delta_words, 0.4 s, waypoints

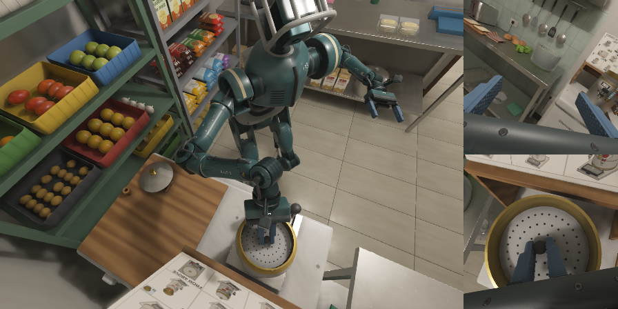R 62 610 107, 3 83 -56, -100 -2 -7, 17. L 589 655 570, -3 7 -100, -97 -25 2, 110. Base. Camera 863, -5 84 53, 100 6 0

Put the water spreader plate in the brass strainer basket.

R down 10 cw 1 close 17 L right 0
